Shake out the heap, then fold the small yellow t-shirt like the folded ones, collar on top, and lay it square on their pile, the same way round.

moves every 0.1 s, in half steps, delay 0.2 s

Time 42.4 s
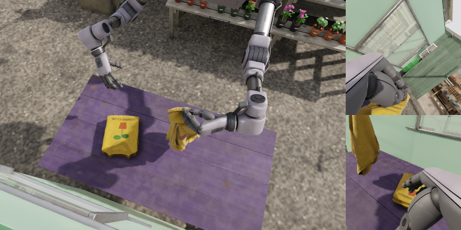C566 R436727404550586501501500400096t515488623i526605624m505606625r484606622l460602603e442712498 L513668329423509563563500578000t511453623i521450626m505449628r489453622l472451610e587682395

L525500491 B500487500
L523500492 B500488500
L521500491 B500488500
L518500493 B500490500
L518500494 B500491500
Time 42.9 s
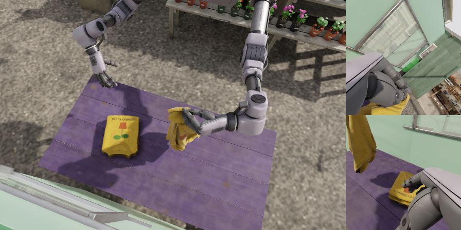C566 R429727406550587501501500400096t515488623i526605624m505606625r484606622l460602603e435712500 L513668329423509563563500578000t511453623i521450626m505448628r489453622l472451610e584681396

L518500494 B500492500
L515500495 B500492500
L512498497 B500493500
L510500498 B500495500
L508500497 B500496500
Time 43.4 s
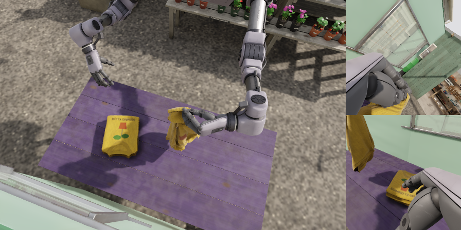C566 R425727407550587501501500400096t515488623i526605624m505606625r484606622l460602603e431712502 L513668329423509563563500578000t511453623i521450626m505448628r489453622l472451610e582679396

L508500497 B500497500
B500498500
hold
hold
hold
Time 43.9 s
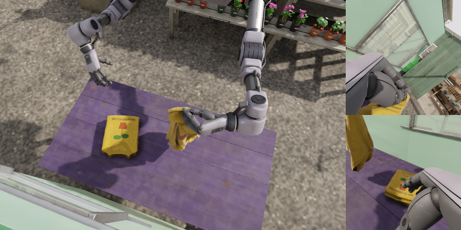C566 R423727408550587501501500400096t515488623i526605624m505606625r484606622l460602603e429712502 L513668329423509563563500578000t511453623i521450626m505448628r489453622l472451610e582679397

hold
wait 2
L502500501499498497500
L502500501496494494500
L503500503495492491500
L503498503494492489500
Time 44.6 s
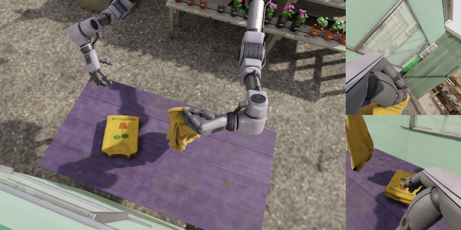C566 R423727408550587501501500400096t515488623i526605624m505606625r484606622l460602603e429712502 L513668329422511562562500578000t511453623i521450626m505448628r489453622l472451610e582679397

L503500503494492489500
L503498503494492489500
L503500503492490488500
L503498503491490485500
L502500505491488485500
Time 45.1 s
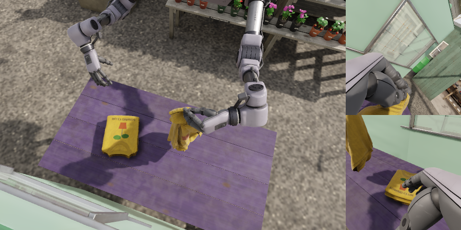C566 R423727408550587501501500400096t515488623i526605624m505606625r484606622l460602603e429712502 L514668329419523554555499584000t511452623i521449626m505448628r489453622l472451610e582686400

L502498505491488485500
L505500504492488484500
L505500504492488484500
L502500505492488484500
L502500505490488483500
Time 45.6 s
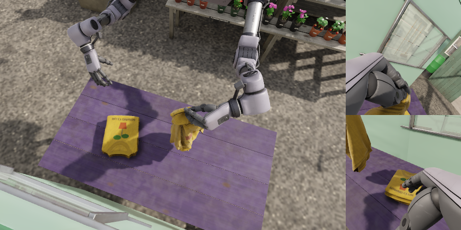C566 R423727408550587501501500400096t515488623i526605624m505606625r484606622l460602603e429712502 L515669330418537543546499589000t511452623i521449626m505448628r489453622l472451610e580690402

L502500505490486483500
L503498503490486483500t509467479
L502500505490488483500
L504500506490488483500
L502500505490486483500
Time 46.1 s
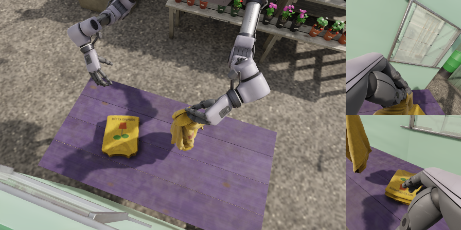C566 R423727408550587501501500400096t515488623i526605624m505606625r484606622l460602603e429712502 L516669331421555528534501594000t511452622i521449626m505448628r489453622l472451610e574694405

L502500505493486482500
L502500505492488484500
L502500505490488483500
L502500505490488483500t509468480
L500500504492488484500
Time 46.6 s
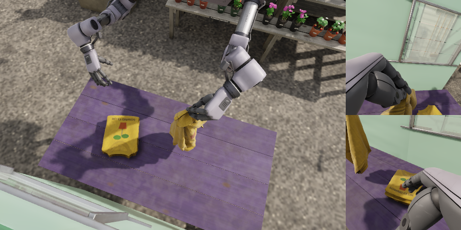C566 R423727408550587501501500400096t515488623i526605624m505606625r484606622l460602603e429712502 L517670331427567515524504597000t511451622i521449626m505448628r489453622l472451610e569695407

L500500504491488485500
L500500504493488486500
L500502504493490486500
L501500503493490486500
L501500503493492486500
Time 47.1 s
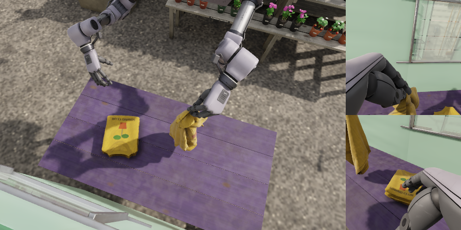C566 R423727408550587501501500400096t515488623i526605624m505606625r484606622l460602603e429712502 L518670332436577502514509599000t510451622i521450626m505447628r489453622l472451610e561695411

L500500504494492489500
L501500503495492491500
L501500503495494491500
L501500503498496495500
L500500500499498497500
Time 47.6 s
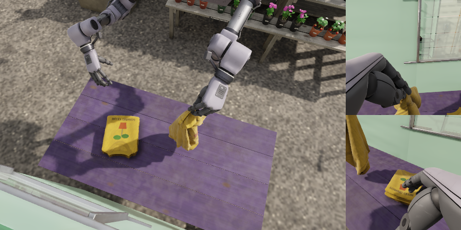C566 R423727408550587501501500400096t515488623i526605624m505606625r484606622l460602603e429712502 L518671333444583493508514599000t510451622i521450626m505447628r489453622l472451610e554695414

hold
L500500500
hold
hold
hold
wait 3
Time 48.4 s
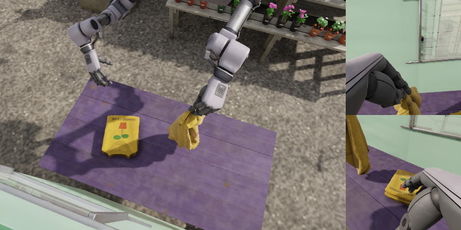C566 R423727408550587501501500400096t515488623i526605624m505606625r484606622l460602603e429712502 L518671333446584491507515599000t510451622i521450626m505447628r489453622l472451610e553695415

hold
hold
hold
hold
hold
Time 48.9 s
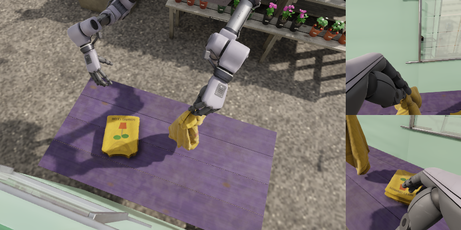C566 R423727408550587501501500400096t515488623i526605624m505606625r484606622l460602603e429712502 L518671333446584491507515599000t510451622i521450626m505447628r489453622l472451610e553695415

hold
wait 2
L504502500499498497500
L509504499500496494500
L512504498501494492500
L512504497499494491500
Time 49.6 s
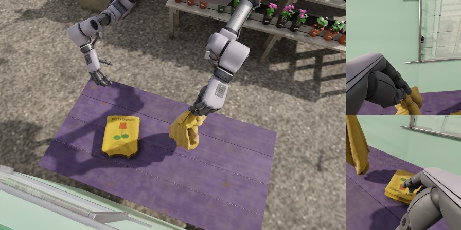C566 R423727408550587501501500400096t515488623i526605624m505606625r484606622l460602603e429712502 L519671333447584490506515599000t510451622i521450626m505447628r489453622l472451610e553695415

L514506497499494491500
L515508500499492491500
L518510499498492488500
L518512499498492488500
L519512497499492487500
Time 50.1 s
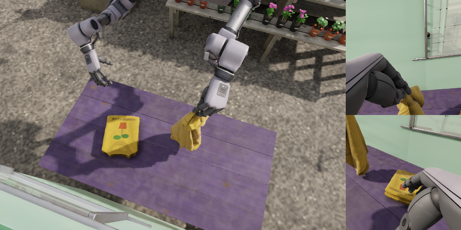C566 R423727408550587501501500400096t515488623i526605624m505606625r484606622l460602603e429712502 L523673332453588488502515599000t510450622i521450625m505447628r489453622l472451610e552695416

L519514497499492487500
L520514498499490487500
L522518499501490487500
L523518497500494489500
L526522496500496489500
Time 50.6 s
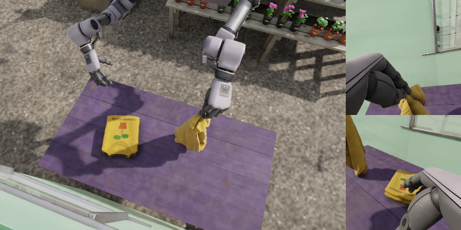C566 R423727408550587501501500400096t515488623i526605624m505606625r484606622l460602603e429712502 L528676331465592484496516599000t510450622i521450625m505447628r489453622l472451610e551696417

L528524495500498489500
L530528495500500489500
L532532496499500491500
L533536494499500491500
L533540494500500489500
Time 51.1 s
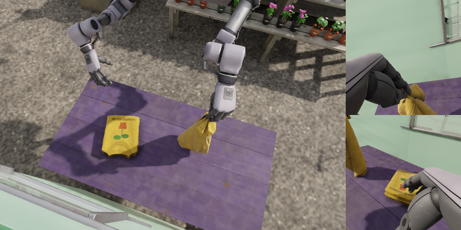C566 R423727408550587501501500400096t515488623i526605624m505606625r484606622l460602603e429712502 L536683330475595483495516598000t510450622i521450625m505447628r489453622l472451610e555700418

L535542495500500489500
L535546495500500489500
L535546493500500489500
L537548494500500489500
L537550494500498489500
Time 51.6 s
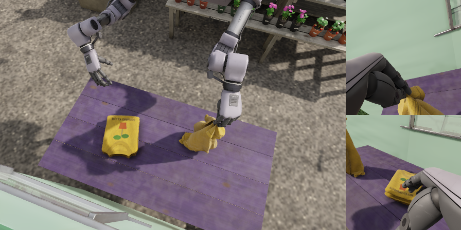C566 R423727408550587501501500400096t515488623i526605624m505606625r484606622l460602603e429712502 L544693329483597483496517598000t510450622i521450625m505447628r489453622l472451610e559706420

L537550494500498489500
L539552495500500489500
L539550495500500489500
L539550495500500489500
L536548496499500491500
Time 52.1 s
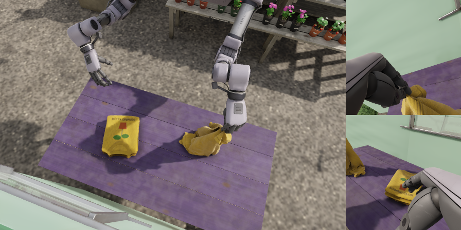C566 R423727408550587501501500400096t515488623i526605624m505606625r484606622l460602603e429712502 L556708327494598483497517599000t510450622i521450625m505447629r489453622l472451610e569714423

L538548497499502491500
L540546497500502496500
L541544496499504502500
L543542496500504504500
L540540497500504504500
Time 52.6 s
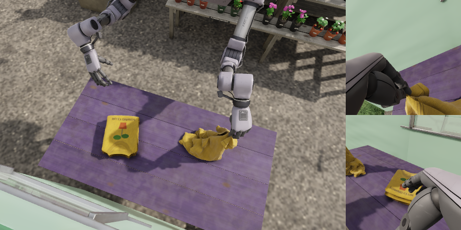C566 R423727408550587501501500400096t515488623i526605624m505606625r484606622l460602603e429712502 L565719326500599483499517599000t510450622i521450625m505447629r489453622l472451610e576719426

L540542497500504504500
L540542497500504504500
L540540497500504504500
L539540499500504504500
L539538499500504504500
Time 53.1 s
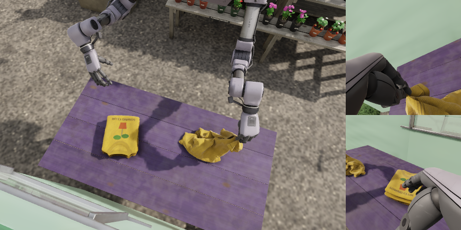C566 R423727408550587501501500400096t515488623i526605624m505606625r484606622l460602603e429712502 L576730325495598483502517599000t510450622i521451625m505447629r489453622l472451610e590723429

L539540499500504504500
L538538498500504504500
L538538498500504504500
L538536498500504504500
L537536500498504504500
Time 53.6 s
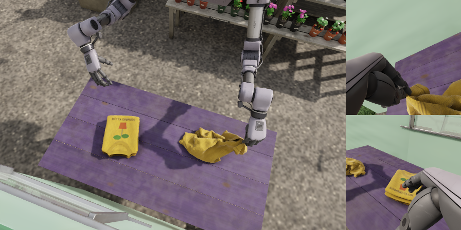C566 R423727408550586501501500400096t515488623i526605624m505606625r484606622l460602603e429712502 L587742325490598484506516598000t510450621i520453624m505446629r489453622l472451610e605725433

L535534500498504504500t510471482i499513493
L534534501500504504500
L535530500
L532530501500502504500t510471482i499512493
L530528500500504504500
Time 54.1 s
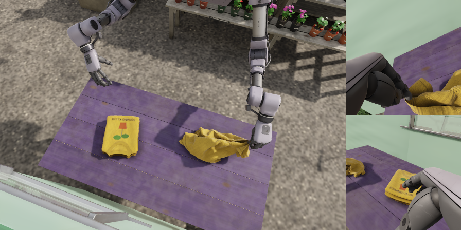C566 R423727408550587501501500400096t515488623i526605624m505606625r484606622l460602603e429712502 L595750325486598484509517598000t510449621i520461621m505445629r489453622l472451610e614725435

L530528500
L529526499499502502500
L525526502499502502500
L525522502499502502500
L526520500501502503500
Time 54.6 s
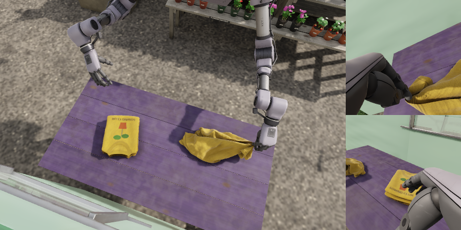C566 R423727408550587501501500400096t515488623i526605624m505606625r484606622l460602603e429712502 L603757325483597485511517598000t510448621i520461621m505445629r489453622l472451610e621723436

L522518500501502503500
L520518500499502502500
L511512500499502502500
hold
hold
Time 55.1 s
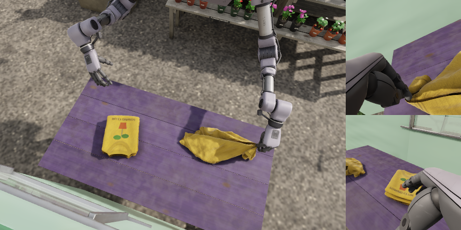C566 R423727408550587501501500400096t515488623i526605624m505606625r484606622l460602603e429712502 L609763325481597485512517598000t510448621i520461621m505445629r489453622l472451610e625722437

L500498500
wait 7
L497500501 B500501500
L496500500 B500502500
L493500501 B500503500
L493500501 B499504500
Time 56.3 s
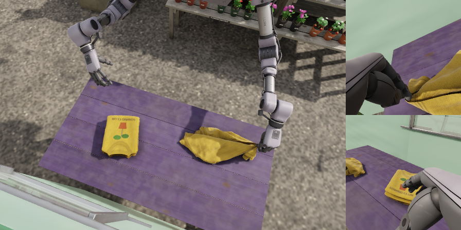C566 R423727408550587501501500400096t515488623i526605624m505606625r484606622l460602603e429712502 L609763325480597485513517598000t510448621i520461621m505445629r489453622l472451610e625722437

L490502502 B499505500
L490502504 B499506500
L486500503 B500507500
L484498502 B500508500
L483498504 B499509500
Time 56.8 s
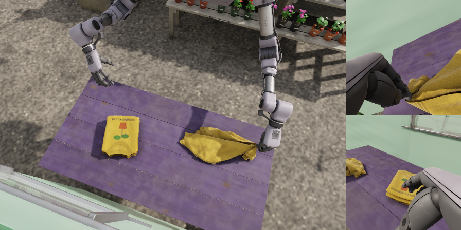C566 R426727407550587501501500400096t515488623i526605624m505606625r484606622l460602603e432712502 L609763325480597485513517598000t510448621i520461621m505445629r489453622l472451610e626723437

L482500506 B499510500
L480502507 B499510500
L476500505 B499511500
L477498503 B499512500
L475500507 B499513500
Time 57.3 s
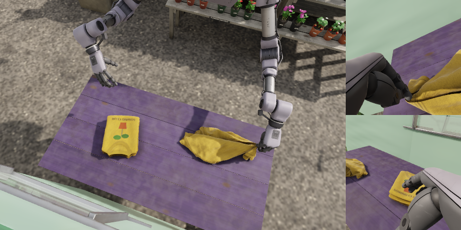C566 R430727406550587501501500400096t515488623i526605624m505606625r484606622l460602603e436712501 L609764325480597486513517598000t510448621i520461621m505445629r489453622l472451610e628724437

L475500507 B499514500
L474500506 B499514500
L471500507 B498515500
L469500506 B498515500
L471500507 B499516500
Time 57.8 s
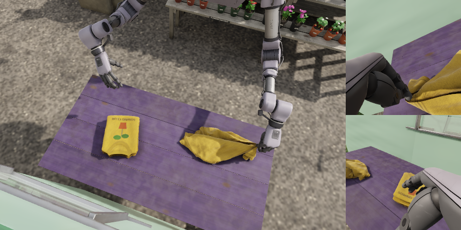C566 R438727404550587501501500400096t515488623i526605624m505606625r484606622l460602603e444712499 L609763325481597486513517598000t510448621i520461621m505445629r489453622l472451610e630727436

L469500506 B499516500
L469498506 B498517500
L468500508 B498517500
L467502510 B498517500
L466500508 B499517500
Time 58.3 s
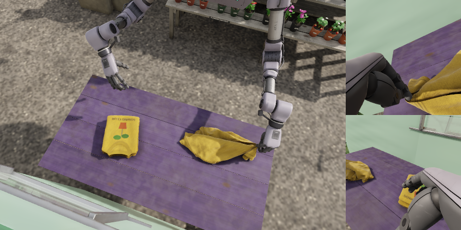C566 R445727402550587501501500400096t515488623i526605624m505606625r484606622l460602603e450712497 L609763325480597485513517598000t510448621i520461621m505445629r489453622l472451610e632729436

L462500508 B499518500
L466500508 B499518500
L466498508 B498518500
L464500509 B498518500
L466500509 B498518500
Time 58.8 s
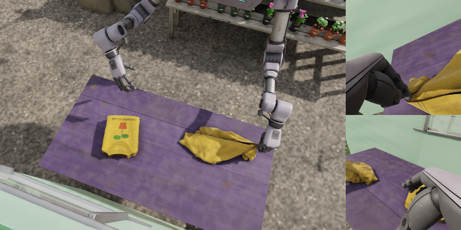C566 R454727400550587501501500400096t515488623i526605624m505606625r484606622l460602603e459712495 L609763325481597485513517598000t510448621i520461621m505445629r489453622l472451610e634731435

L466500509 B498518500
L466500508 B498518500
L466500508 B499517500
L468500508 B499517500
L466500508 B499517500
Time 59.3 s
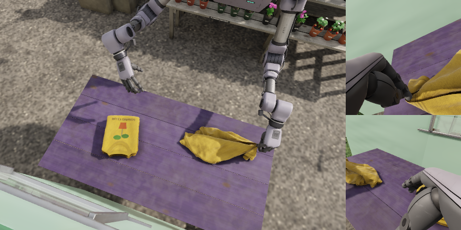C566 R463727398550587501501500400096t515488623i526605624m505606625r484606622l460602603e469712493 L610763325481597485513517598000t510448621i520461621m505445629r489453622l472451610e635732435

L468500508 B498517500
L471500507 B498516500
L469500506 B498515500
L471500507 B499515500
L474500506 B499514500
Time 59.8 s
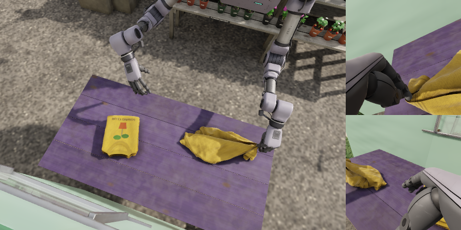C566 R472727396550587501501500400096t515488623i526605624m505606625r484606622l460602603e477712490 L610763325481597485513517598000t510448621i520461621m505445629r489453622l472451610e636732434

L475500507 B499514500
L471500507 B499513500
L476500505 B499512500
L477500503 B499512500
L479500504 B499511500
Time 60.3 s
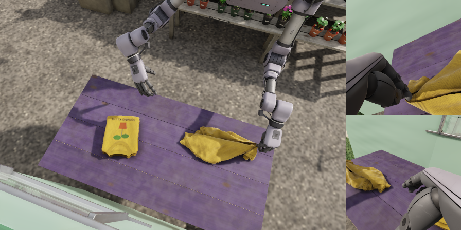C566 R480727394550587501501500400096t515488623i526605624m505606625r484606622l460602603e485712488 L610763325481597485513517598000t510448621i520461621m505445629r489453622l472451610e637732434

L482500506 B499510500
L482500506 B499509500
L483500504 B499509500
L486500503 B499508500
L488500503 B499507500
